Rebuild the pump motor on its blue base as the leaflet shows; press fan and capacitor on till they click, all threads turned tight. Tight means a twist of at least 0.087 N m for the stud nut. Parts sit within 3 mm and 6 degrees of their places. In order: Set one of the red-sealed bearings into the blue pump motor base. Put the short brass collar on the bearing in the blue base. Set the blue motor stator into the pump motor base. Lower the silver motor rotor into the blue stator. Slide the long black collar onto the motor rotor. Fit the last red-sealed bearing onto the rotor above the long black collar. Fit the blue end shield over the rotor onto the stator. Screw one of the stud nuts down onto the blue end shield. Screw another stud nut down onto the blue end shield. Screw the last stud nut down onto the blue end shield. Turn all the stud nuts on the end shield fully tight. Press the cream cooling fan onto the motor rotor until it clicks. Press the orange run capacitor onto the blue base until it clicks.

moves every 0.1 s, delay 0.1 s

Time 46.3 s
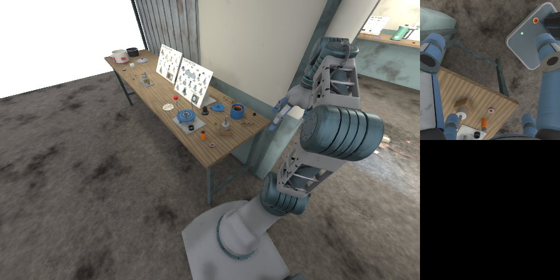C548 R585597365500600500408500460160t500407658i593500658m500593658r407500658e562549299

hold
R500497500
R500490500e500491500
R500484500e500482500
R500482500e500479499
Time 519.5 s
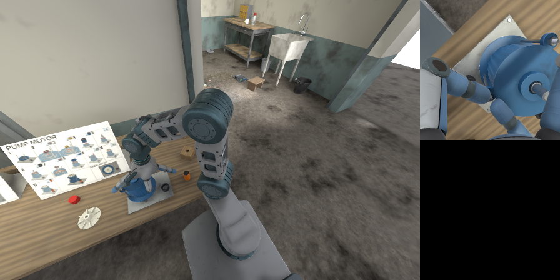C548 R429650321483598491452500588005t500488627i624500638m500513627r376500638e499549311

Rt500499500m500495500
Rt500501498i499500501m500497497
R499501500t500505494i496500504m500492491r503500503
Rt500509491i493500506m500488486r507500506
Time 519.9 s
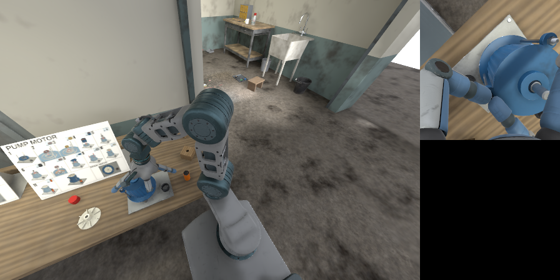C548 R429650321483598491452500588002t500489628i624500638m500510628r376500638e500549311

Rt500510491m500487485r507500506
Ri493500505m500486485r507500506
Ri493500505r507500505
Ri493500505r507500505
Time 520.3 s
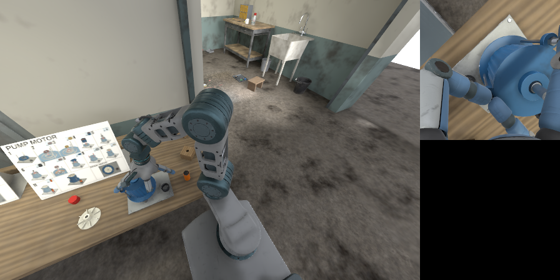C548 R429650321483598491452500588002t500490627i617500644m500510628r383500644e499549311

Ri493500505r507500505
Rt500509492i508500493r495500495
Ri511500491r492500494
Ri512500490
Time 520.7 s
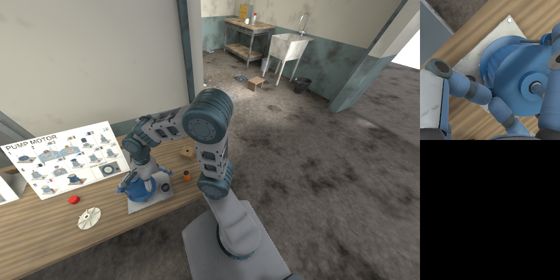C548 R429650321483598491452500588002t500490627i612500647m500510628r389500648e499549311

Ri509500492r490500492
Rr494500494
hold
Rr496500496
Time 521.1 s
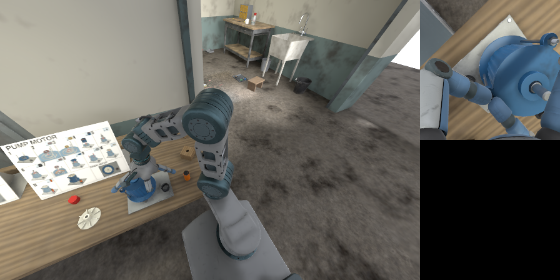C548 R429650321483598491452500588002t500490627i625500637m500510628r377500639e499549311

hold
hold
hold
R500500500500515500500
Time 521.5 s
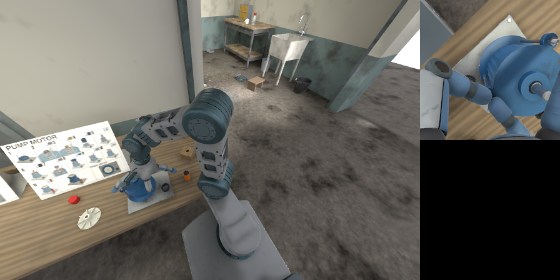C548 R429650321483598491452500588002t500490627i625500637m500510628r373500635e499549311

R500500500500530500500
R500500499500537500500
R500500499500536499500
R501501499500532499500
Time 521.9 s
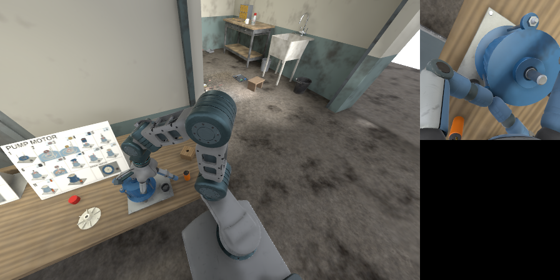C548 R428650321480598498491500600000t500491625i625500637m500511629r373500635e501548308

R501501499500527500500
R501501499500524500500
R500501499500523499500m500488487
R500501499500522499500m500488488
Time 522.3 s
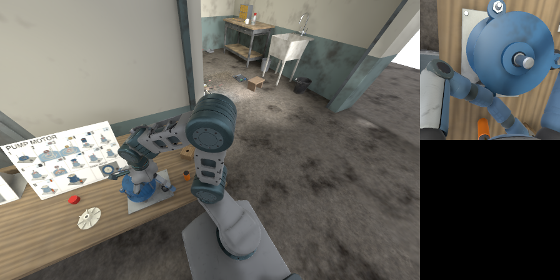C548 R428649321481598506530500595000t500492625i625500637m500508626r373500635e501548305

R500501499500522500500
R500501499500523500500
R500501499500523500500
R500501499500523500500t500507493m500489489
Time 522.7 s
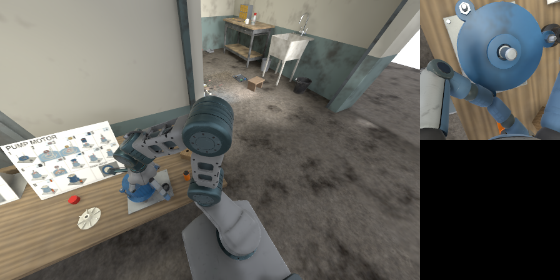C548 R429649321484598511559500580000t500492625i625500637m500509626r373500635e500549303

R500501499500522500500
R500501499500519499500
R500501499500515499500e493500500
R499501499500512500500
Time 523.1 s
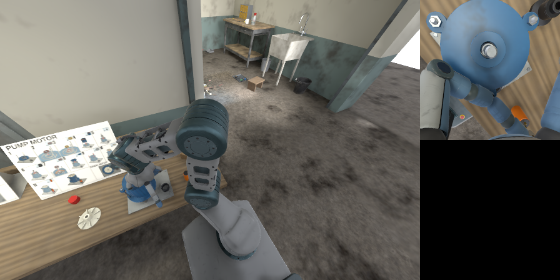C548 R429649322489598515581500559000t500492625i625500637m500509626r373500635e497549300

R499501499500512501500
R499501499499512502500
R499502499497512504500
R499502500496511505500
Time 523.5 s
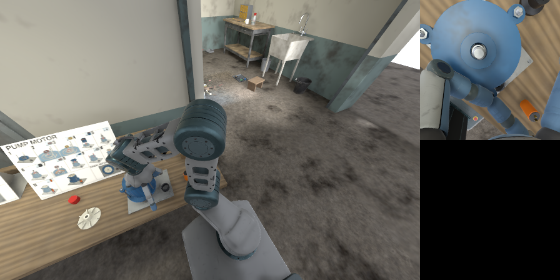C548 R429649322489598516590502544000t500492625i625500637m500509626r373500635e496548300

R499502500496511504500
R499502500497507502500
hold
hold
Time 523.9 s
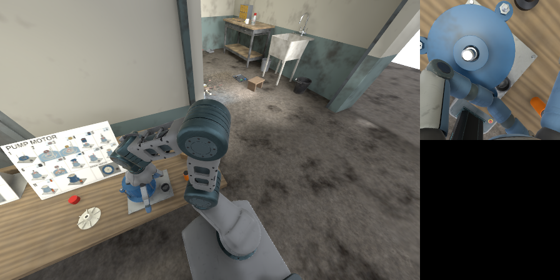C548 R429649322486598513594509532000t500492625i625500637m500509626r373500635e498549300

Rt500505495i501500499m500491492
Rt500502498m500497497
Rt500499500i501500500m500501500
Rt500496500i501500500m500503500
R500501499t500495500i499500500m500505500
Ri500500499
Ri500500499m500503501
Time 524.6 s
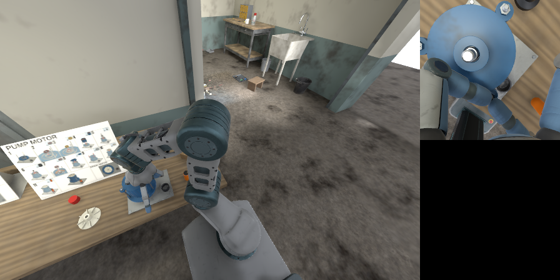C548 R429650321486598513594509532004t500488625i625500637m500511625r373500635e498549300

Rt500498501i500500501m500502501r501500501
Rt500498502i501500500r502500502
Rm500501501
Rm500501501r502500502
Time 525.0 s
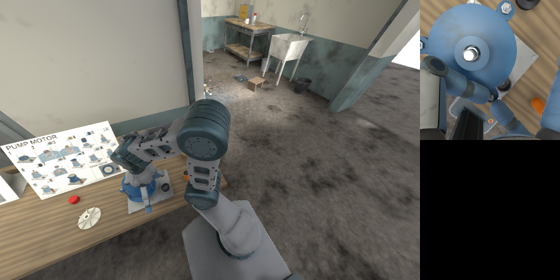C548 R429650321486598513594509532010t500486626i625500637m500514626r374500636e498549300

hold
hold
hold
R500500501501497500500
R500500501503481497500
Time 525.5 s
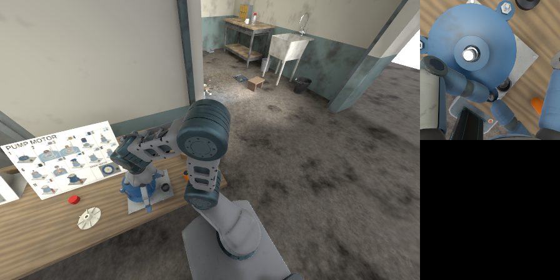C548 R429650321486598513594509533011t500485627i624500638m500515627r376500638e498549300

R500499501505463495500
R500498500506453495500
R501498500504451497500
R500499500502450499500
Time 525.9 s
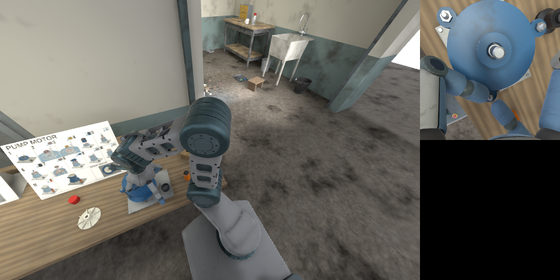C548 R429649321485598512565500576011t500485627i624500638m500515627r376500638e499548302

R500500501500450500500
R500500501499450500500
R501501500499450500500
R500502500499451500500
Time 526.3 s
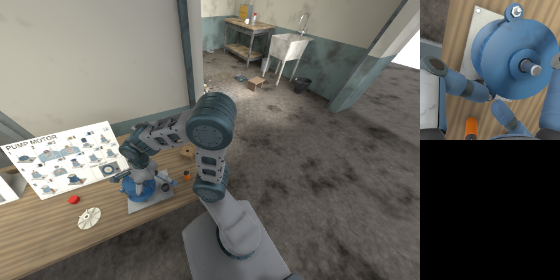C548 R428649321481598500497499600011t500485627i624500638m500515627r376500638e501548307

R500502500499454500500
R500501500500471500500
R500500500500489500500
hold
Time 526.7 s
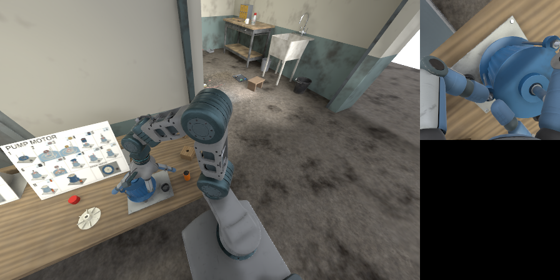C548 R429650321484598490447500585011t500485627i624500638m500515627r376500638e499549311

hold
hold
R501501500500509500500
R501501499500516500500
R501500499500512500500
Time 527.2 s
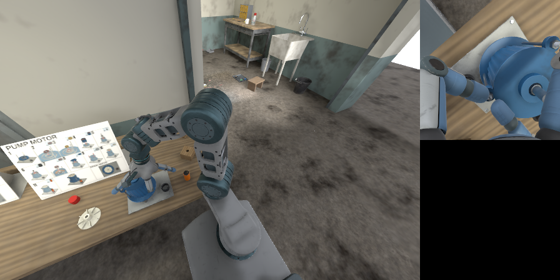C548 R429650321484598491450500587011t500485627i624500638m500515627r376500638e499549311

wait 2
R500500500500500500500
hold
Rt500504501m500495501
hold
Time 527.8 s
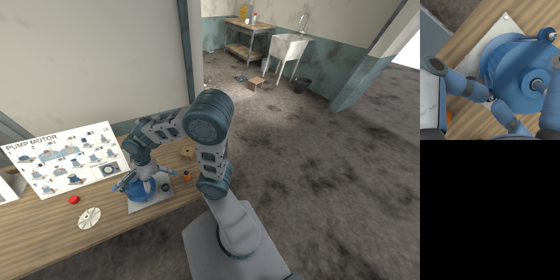C548 R429650321483598493460500592011t500485627i624500638m500515627r376500638e500549310

Rt500505500m500495500
Rt500505500
Rt500503500m500500499
Rt500503497i498500501m500494495r503500503
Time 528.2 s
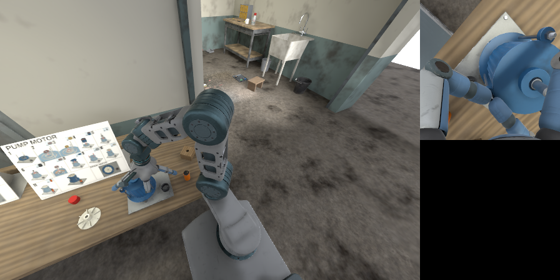C548 R429650321483598492460500592002t500490628i624500638m500511628r376500638e500549310

Rt500506492i495500504m500488488r506500506
Rt500508489i493500506m500484484r507500506
Rt500509490i493500505m500485485r507500506
Ri493500505r507500505
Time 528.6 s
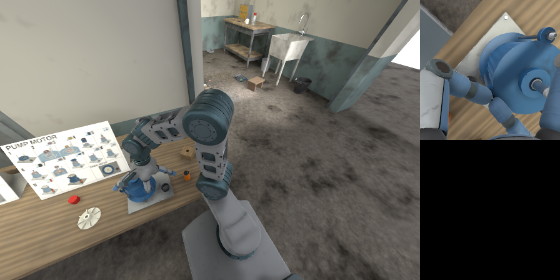C548 R429650321483598493460500592002t500490628i620500641m500511628r380500642e500549310

Ri493500505r507500505
Ri493500505r507500505
Ri493500505r507500505
Ri493500505r507500505
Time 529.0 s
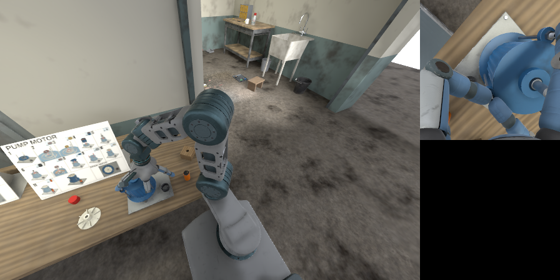C548 R429650321482598492460500592002t500490628i614500646m500511628r389500648e500549310

Rt500509491i507500494r495500496
Ri512500490r495500496
Ri512500490
Ri509500492r492500494
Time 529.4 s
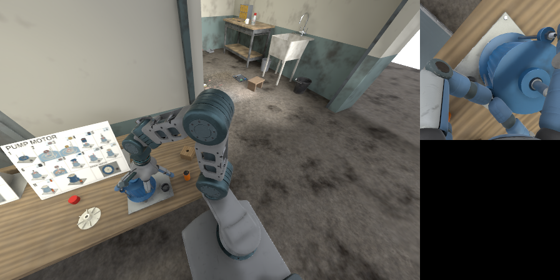C548 R429650321482598492460500592002t500490628i619500642m500511628r389500649e500549310

Ri503500497r491500492
Rr491500493
Rr492500493
hold
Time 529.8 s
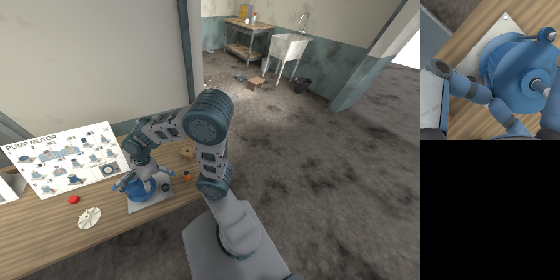C548 R429650321483598493460500592002t500490628i627500635m500511628r381500642e500549310

hold
hold
hold
R501500500500513500500
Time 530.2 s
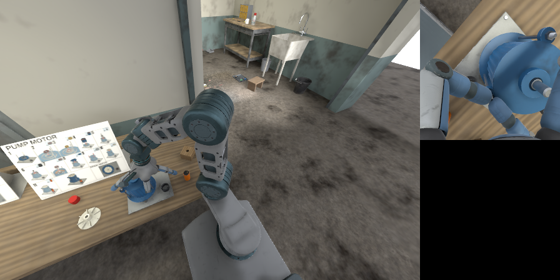C548 R429650321483598493460500592002t500490628i626500635m500511628r375500637e500549310

R501500500500525500500
R500500500500531500500
R500500500500531500500
R500500500500527500500
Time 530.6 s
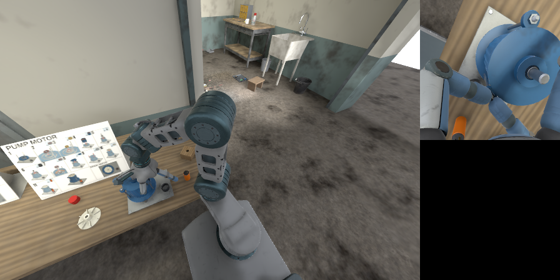C548 R429650321481598499493500600003t500489628i626500635m500511628r375500637e501548308

R500500500500521500500
R500500500500512500500
R500500500500505500500
hold
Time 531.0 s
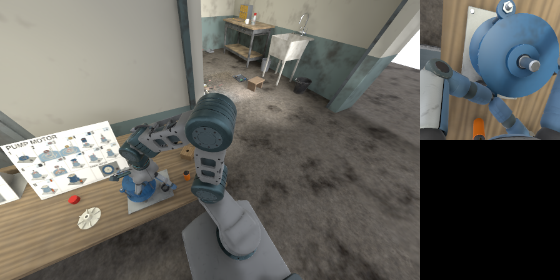C548 R429650321481598504518500598003t500490628i626500635m500511629r375500637e501548306

hold
Rt500507493i499500501m500488488r499500499
Rt500502498m500496497
Rt500499500i500500499m500501500r501500500
Rt500496500i500500499m500504500r501500501
Rt500495500i501500499m500505500
Ri503500498
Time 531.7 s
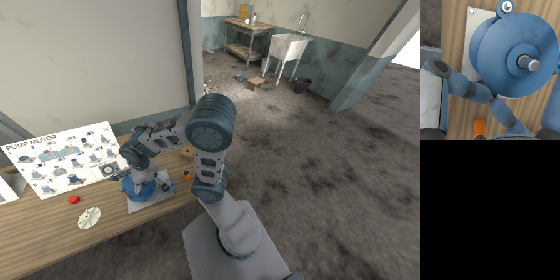C548 R429650321481598504518500598007t500487628i623500638m500513628r376500637e501548306

Ri501500500
Ri499500501m500500499
hold
Ri499500501
hold
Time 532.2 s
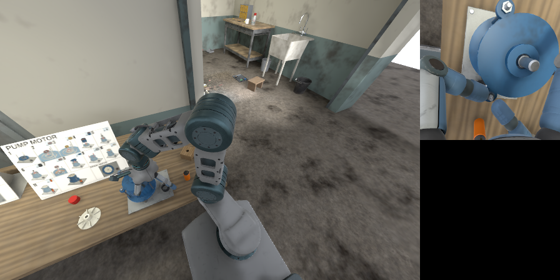C548 R429650321481598504518500598012t500484628i624500637m500516628r376500638e501548306

hold
hold
R500500500500498500500
R500500500502487500500
R500500500503476500500
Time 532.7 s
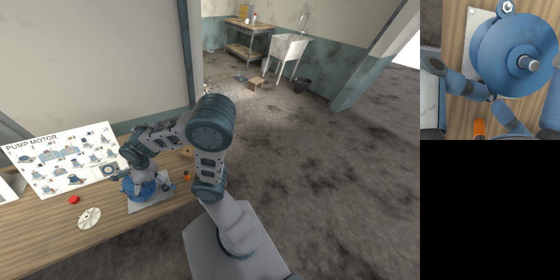C548 R429650321481598503517500598012t500484628i624500638m500516628r376500638e501548306

R500500500502470500500
R500500501500469499500
R500500500498469499500
R500500500497471500500
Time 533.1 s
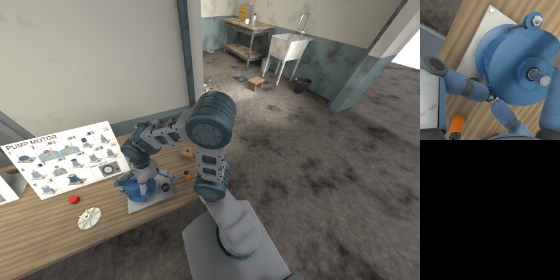C548 R429650321481598499478497598012t500484628i624500638m500516628r376500638e501548308

R500500500498481500500
hold
hold
hold
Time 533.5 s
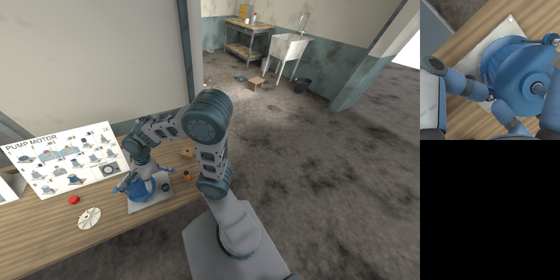C548 R429650321483598491451500587012t500484628i624500638m500516628r376500638e499549311

hold
R500499500
hold
hold
R499500500
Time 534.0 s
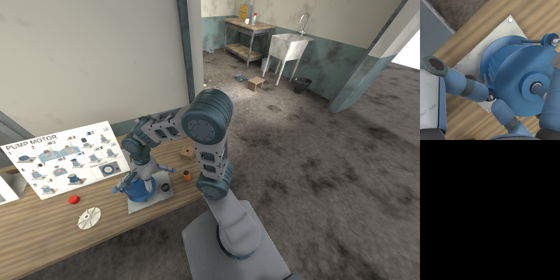C548 R429650321483598491452500588012t500484628i624500638m500516628r376500638e499549311

hold
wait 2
Rt500505500m500495500
hold
Rt500505500m500495500
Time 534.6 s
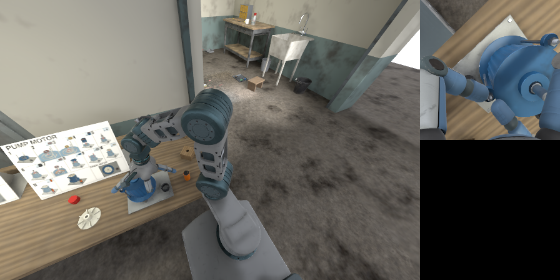C548 R429650321483598491452500588010t500485628i624500638m500515628r376500638e499549311

Rt500505500m500495500
Rt500501499m500499499
Rt500503496i498500502m500495494r503500503
Rt500506492i495500505m500489488r506500505
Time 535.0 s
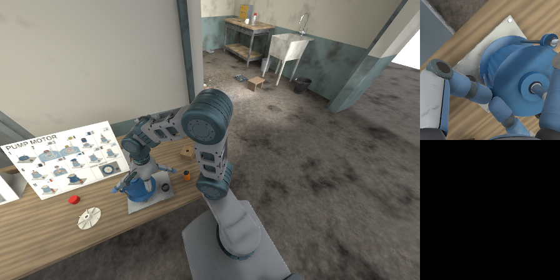C548 R429650321483598491452500588002t500490628i624500638m500511628r376500638e499549311

Rt500509490i493500506m500486485r507500506
Ri493500506r507500505
Ri493500505r507500505
Ri493500505r507500505
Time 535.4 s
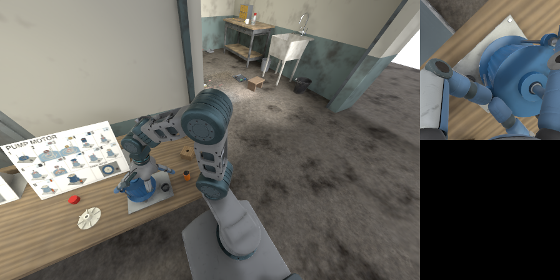C548 R429650321483598491452500588002t500490627i617500644m500510627r383500644e499549311

Ri493500505r507500505
Ri493500505r507500505
Rt500509492i506500495r492500494
Rr488500491
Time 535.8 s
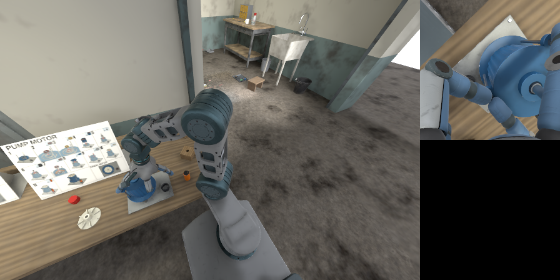C548 R429650321483598491452500588002t500490627i611500648m500510628r391500649e499549311

Ri505500496
Ri508500493r490500492
Ri509500492r493500494
hold
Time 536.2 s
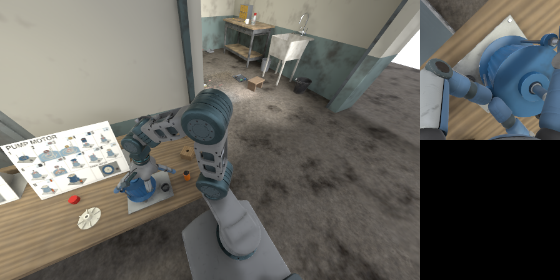C548 R429650321483598491452500588002t500490628i620500642m500510628r377500639e499549311

Rr497500497
hold
hold
hold
R500499500500511500500
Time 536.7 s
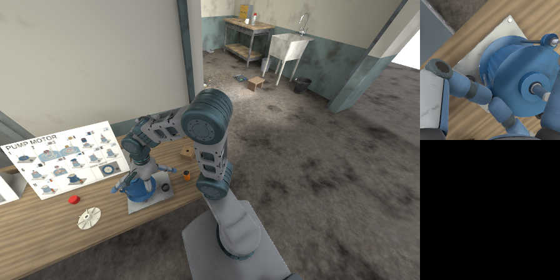C548 R429650321483598491452500588002t500490628i626500636m500510628r373500635e499549311

R500499500500522500500
R500499500500527500500e506499496
R501500500500527500500
R501500500500527500500
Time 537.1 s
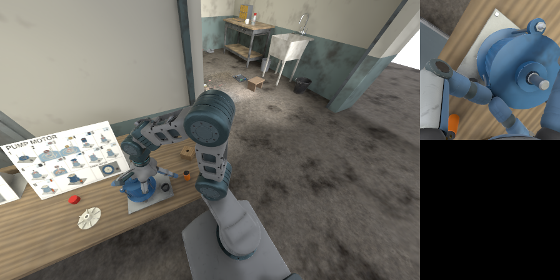C548 R428650321481598496480500598002t500490628i626500636m500511629r373500635e501549309

R501500500500526500500
R501501499500516500500r498500498
R501501499500506500500t500507494
hold
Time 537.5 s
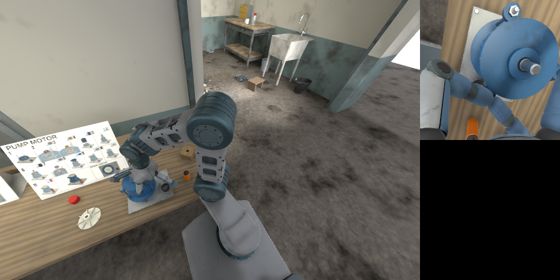C548 R428649321481598502509500600000t500491626i626500636m500511629r372500634e502548307

hold
Rt500505495m500489488
Rt500502498m500496496
Rt500499500m500501500
Rt500497500m500504500
Rt500494500m500505500
hold
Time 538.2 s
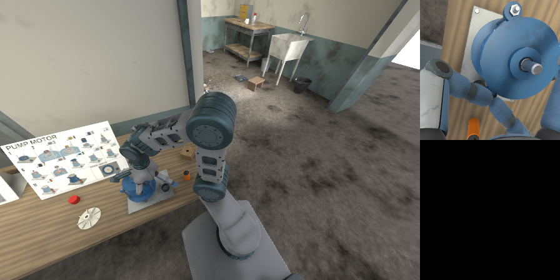C548 R429650321481598502509500600004t500490626i626500636m500513628r371500633e502548307

Rt500497501i500500501r502500502
Ri499500501m500501499r503500503
Rt500499501m500500499r504500504
Rt500499501i499500501
hold
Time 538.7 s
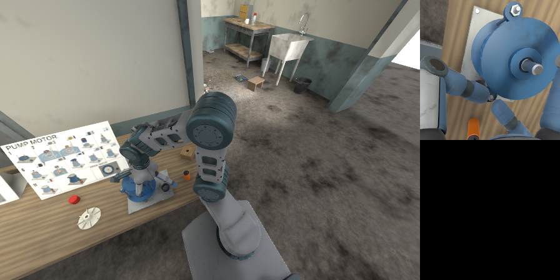C548 R429650321481598502509500600011t500485627i625500637m500516628r374500636e502548307

hold
R500490500r501500501
R500479500500500499500
R500469500499500494500
R500464501499500489500
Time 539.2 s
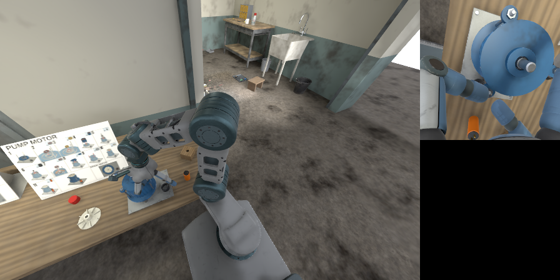C548 R429646321481598502509500600012t500485627i625500637m500516628r376500638e504548306

R499464500499500487500
R500468500499500488500
R500480500499500492500
hold
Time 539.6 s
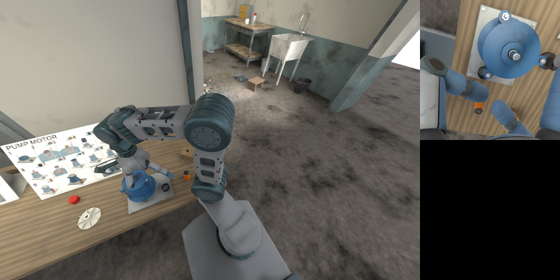C548 R429631321497600501509500600012t500485627i625500637m500516628r376500638e500548306

hold
hold
hold
R492500505499483500500
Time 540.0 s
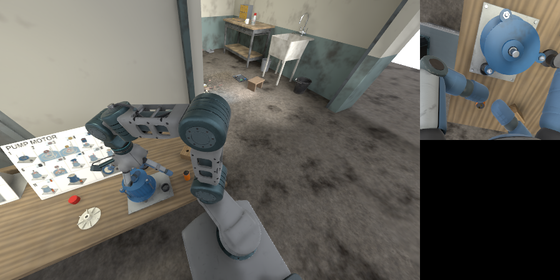C548 R429629321500600500509500600012t500485627i625500637m500516628r376500638e498548306

R484501510499465499500
R480503514499457499500
R480504513499456500500
R481505513499455501500
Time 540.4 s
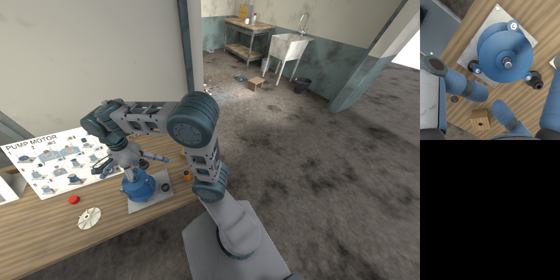C548 R423630325501600499462502593012t500485627i625500637m500516628r376500638e492549309

R481507513498455501500
R482509513498456501500
R483511513499456501500
R484513512499455502500
